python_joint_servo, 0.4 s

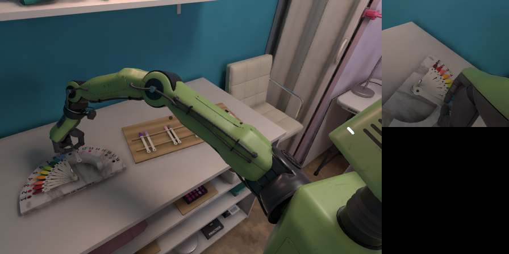R joints -54 131 47 52 117, 569 -556 90, -11 -5 -99, 96 26 -12, 0, tips 18 35 106, 19 55 108, 7 44 71, -10 41 63. Torso joints 559. Base. Camera 364 72 659, -26 -73 -64, -95 30 4
arm.servo_j([-0.947, 2.284, 0.825, 0.904, 2.050])
arm.gripper.move(0.000)
arm.move_thumb(0.018, 0.035, 0.106)
arm.move_index(0.019, 0.055, 0.108)
arm.move_middle(0.007, 0.044, 0.071)
arm.move_ring(-0.010, 0.041, 0.063)
torso.move(0.559)
base.move(0.000, 0.000, 0.000)

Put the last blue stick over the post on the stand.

arm.servo_j([-0.944, 2.283, 0.827, 0.902, 2.049])
arm.move_thumb(0.018, 0.036, 0.106)
arm.move_index(0.019, 0.054, 0.108)
base.move(0.017, 0.000, -0.001)
